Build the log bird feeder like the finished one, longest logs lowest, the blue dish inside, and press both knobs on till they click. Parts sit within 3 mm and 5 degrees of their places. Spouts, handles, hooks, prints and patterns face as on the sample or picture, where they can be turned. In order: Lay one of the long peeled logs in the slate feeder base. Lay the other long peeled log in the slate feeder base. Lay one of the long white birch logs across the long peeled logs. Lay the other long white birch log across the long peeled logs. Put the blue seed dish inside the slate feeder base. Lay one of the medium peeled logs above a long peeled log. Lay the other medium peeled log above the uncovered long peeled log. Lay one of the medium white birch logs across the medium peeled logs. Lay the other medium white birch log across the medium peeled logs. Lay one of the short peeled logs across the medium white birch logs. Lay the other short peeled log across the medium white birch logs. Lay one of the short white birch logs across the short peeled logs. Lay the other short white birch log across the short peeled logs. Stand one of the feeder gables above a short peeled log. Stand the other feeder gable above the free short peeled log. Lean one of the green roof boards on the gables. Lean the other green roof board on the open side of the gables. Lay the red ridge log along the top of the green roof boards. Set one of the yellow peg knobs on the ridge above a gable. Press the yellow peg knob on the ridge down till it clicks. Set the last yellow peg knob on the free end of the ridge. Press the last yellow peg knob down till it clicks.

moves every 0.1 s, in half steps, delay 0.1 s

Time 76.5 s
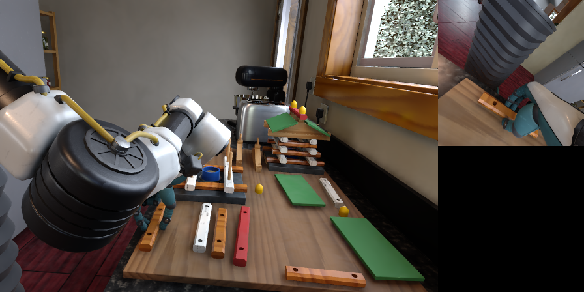C516 R472583384498600499400498502020t515526624i524561625m506561625r490540565l479539559e474529313

R496484502t502524493i498489496r500500497l501501497
R496466502500502500500t502523493m500489496r500500497
R505448509498508496500r500500497l500500498
R512436519496518493500r500500497l500500498
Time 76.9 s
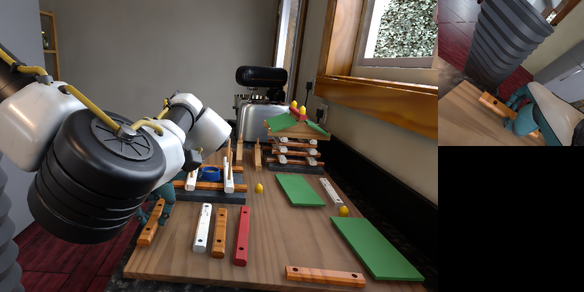C516 R472580384498600499400498503019t515528624i523561625m506561625r490540561l479540555e475526312

R523430536495534489500
R532430549494548483500r500501497l500501498
R538434561494558483500
R538438566495562485500
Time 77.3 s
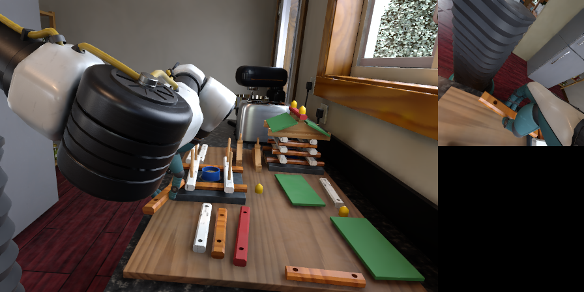C516 R478567391507600495404508528019t515528624i523561625m507561625r490541558l479541553e481515313

R538444566498564487500r499501499l500501498
R538444566501566488500
R535446565503568492500
R533448564504566495500r500502499
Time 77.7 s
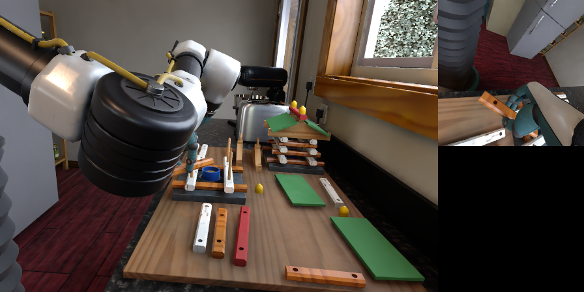C516 R486556404511599489426515566019t515528624i523561625m507561625r490542557l478542551e482517318

R533450564508566498500
R533454564512566501500
R532460562515564503500
R530468559516560505500
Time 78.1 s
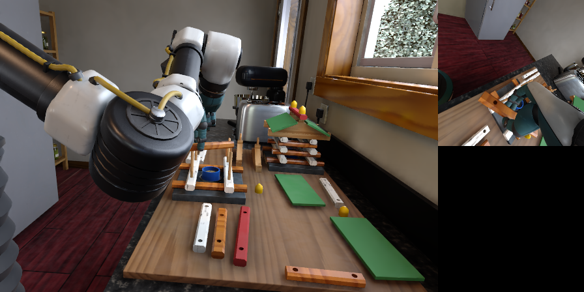C516 R493546416506599491464510593019t515528624i523561625m507561625r490543556l478542551e481523327

R526488552517554507500
R522510543516544505500
R511526526511526503500
R503530510505512502500
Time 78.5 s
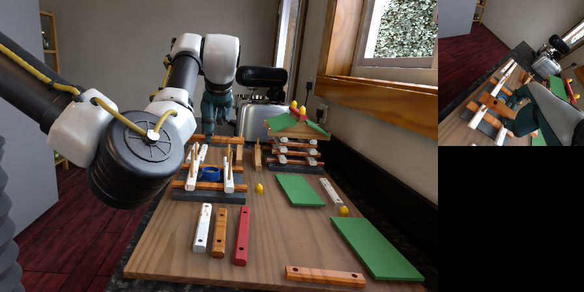C516 R498546426500600501497499600019t515528624i523561625m507561625r490543556l478542551e477530333

R498520501
hold
hold
hold
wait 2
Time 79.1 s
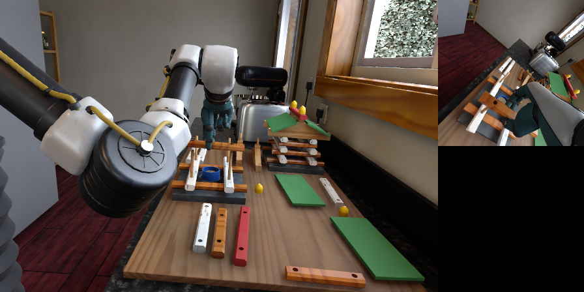C516 R498549427499600502500498600019t515528624i523561625m507561625r490543556l478542551e475533333

hold
hold
Rm499489495l501499502
hold
Rl501499502
Rl501498502
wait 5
R497500504499500498500
R498504505500500496500
R496506506
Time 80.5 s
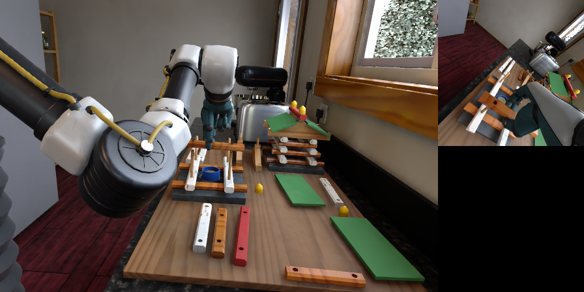C516 R498550427500600502500498600019t515528624i523561625m507561625r490543556l479539553e475533333

R497508504
R498510501
R497510499
R497506499
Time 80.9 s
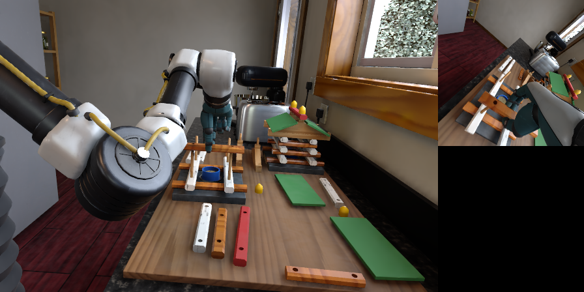C516 R498552428501600502500498600019t515528624i523561625m507561625r490543556l479539553e473535334

hold
hold
hold
R498508501
R498524501
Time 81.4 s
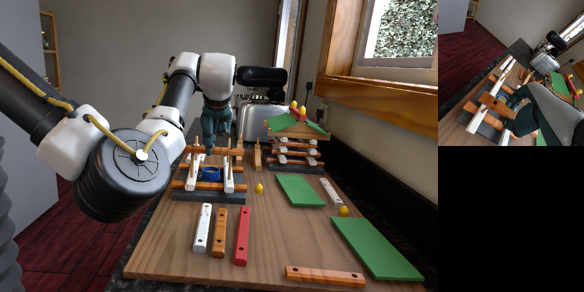C516 R498553428501600502500498600019t515528624i523561625m507561625r490543556l479539553e473536334

R497544499
R497554499
R496560500
R498554501
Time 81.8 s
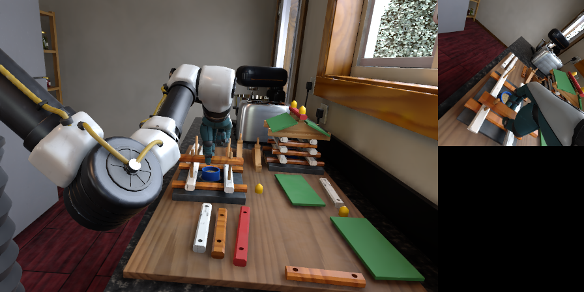C516 R498561428501600502499498600019t515528624i523561625m507561625r490543556l479539553e470539334

R497542499
R497526499
R497510499
hold
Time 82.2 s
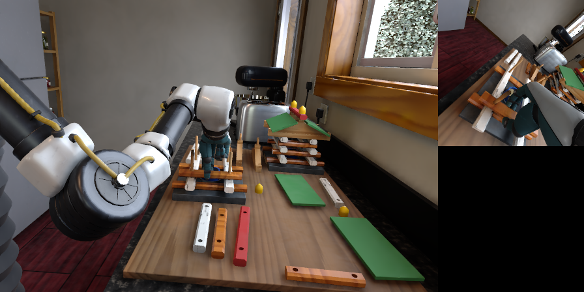C516 R498570428501600502500498600019t515528624i523561625m507561625r490543556l479539553e466543334

hold
Rt501512497i499494498m500494498
Rt500499500i500499500m500499500
Rt500498500i500502500m500502500
Rt500496500i500504500m500504500
Rt500494500i500508500m500508500r500499502l500500502
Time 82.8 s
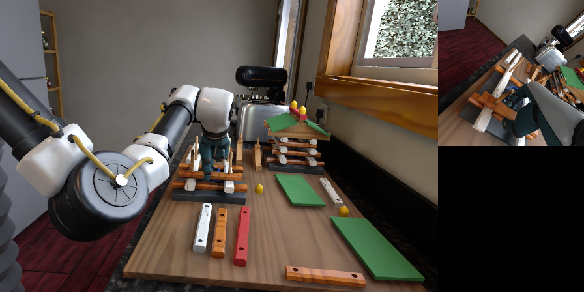C516 R498571428501600502500498600023t515526624i523563625m507563626r490543556l479539553e466543334

R496498502t500496500i500507500m499508500r500498505
Rt500499500m499505500r500499504l500501504
Ri500501500r500497504l500500503
R498488501r500498504l500500503
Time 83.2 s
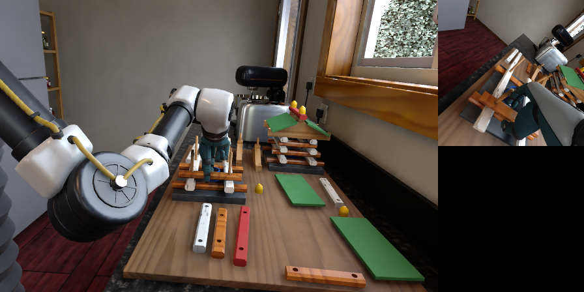C516 R498571428501600502500498600034t515522624i523570625m506571625r490542560l479539556e465543334

R498474501t500501500m500499500
R498456501l501500502
R497442499r500500502
R499440494500494500500
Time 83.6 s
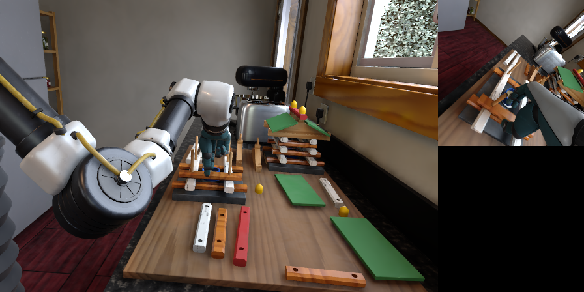C516 R498566428501600502500498600032t515523624i523570625m506570625r490540564l479539559e467542334

R501448484500486500500
R504468469500470500500r500501501
R507488452498456501500
R511500438498444501500
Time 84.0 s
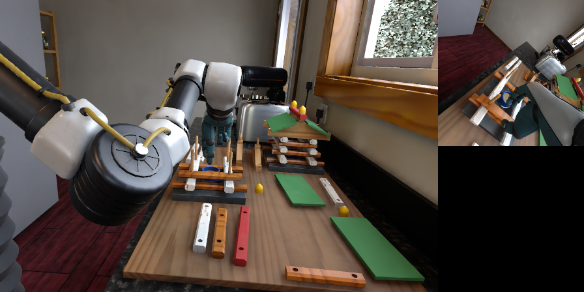C516 R499558424501600502486498599032t515523624i523570625m506570625r490540566l479539560e474533329

R512506436501440502500
R511508434501438502500
R511512434500438500500
R511512434498438501500
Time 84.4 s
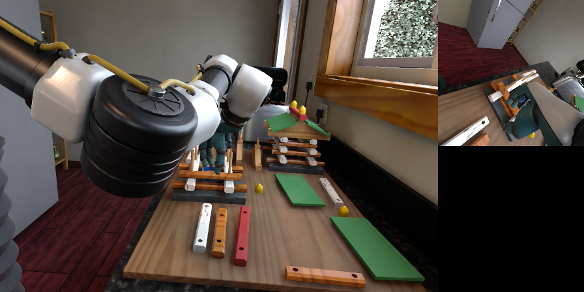C516 R502559411500600502447498585032t515523624i523570625m506570625r490540566l479539560e482518320

R511516434498438501500
R513516433498436501500
R512518431498436501500
R510520432498436501500
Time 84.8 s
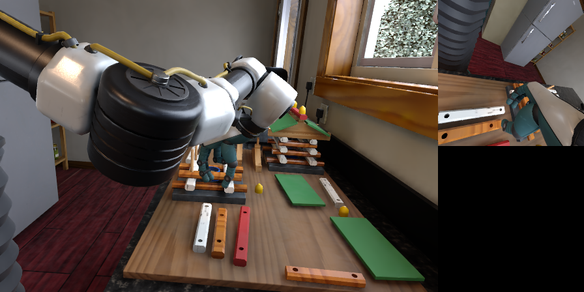C516 R505563397499600502417498555032t515523624i523570625m506570625r490540566l479539560e484515320

R510524432498438501500
R509524439498442501500
R509526446498450501500
R503528462497464499500
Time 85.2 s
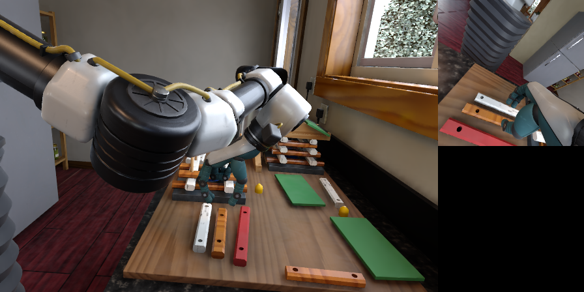C516 R507568385497600501402497517032t515523624i523570625m506570625r490540566l479539560e483518323

R501530479497480499500
R499522494
R497510499
hold
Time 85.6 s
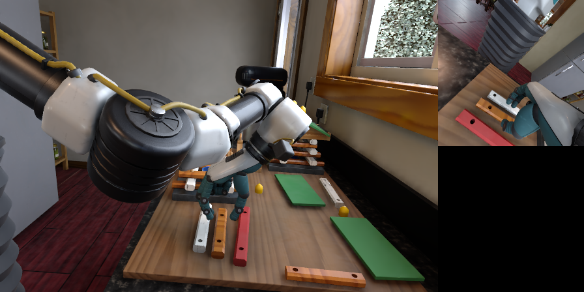C516 R508573381497600500400497505032t515523624i523570625m506570625r490540566l479539560e481522325

hold
hold
R496508502500500482500
R497518504499500467500
R495522503500500464500
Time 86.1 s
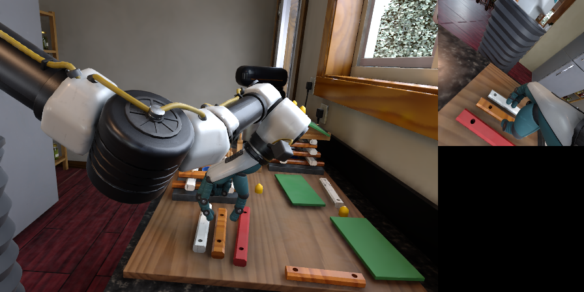C516 R508574381501600500400501505032t515523624i523570625m506570625r490540566l479539560e481522324

R495516503500500473500
R496514502501500484500
R496514502
R483510502
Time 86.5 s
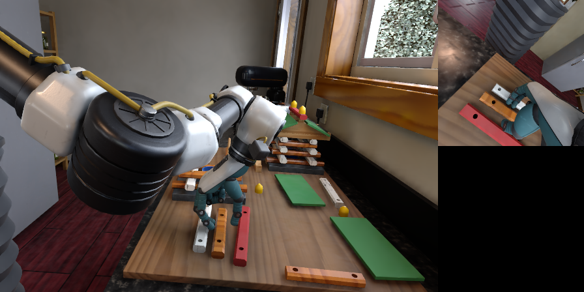C516 R508578381520598499402520505032t515523624i523570625m506570625r490540566l479539560e480522319

R468502503
R465498502m500503500
R473498500i501502500
R500498500m500503501
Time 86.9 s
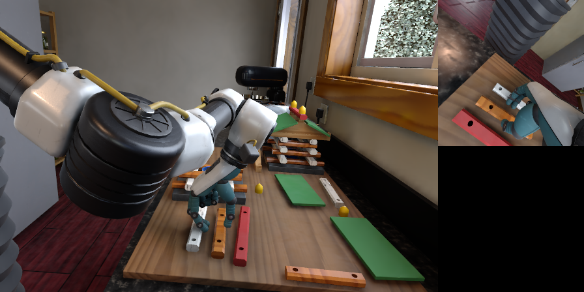C516 R504580382521598499402521505031t515523624i523569625m506568625r490540566l479539560e479522316

R520496499499500503500m500503501
R527498500498500510500
R521500501501500520500m500499500
R512510501501500529500m500499500
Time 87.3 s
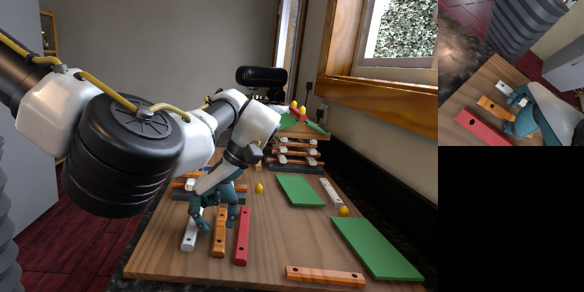C516 R507580381518598499402518505033t515523624i524570625m506572625r490540566l479539560e479523319

R506516499501500533500
R500518500501500524500
R498510501
hold
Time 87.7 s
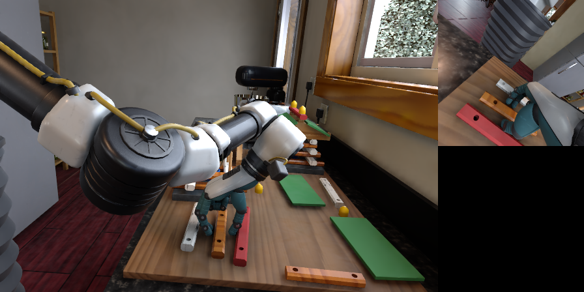C516 R508583381498600500400498505033t515523624i524570625m506571625r490540566l479539560e478528328

hold
Rt499504500i499496500m500495500
hold
Rt500505500i500496500m500495500
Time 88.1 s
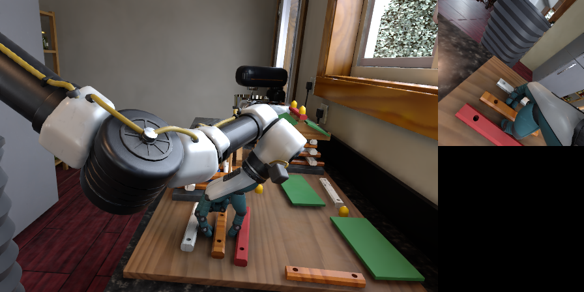C516 R508583381498600500400498505032t515523624i524570625m506570625r490540566l479539560e478529329

Rt500505500i500496500m500495500
Ri500496500m500495500
Rt500505500i500496500m500494500
Rt500500499i500496500m500500499
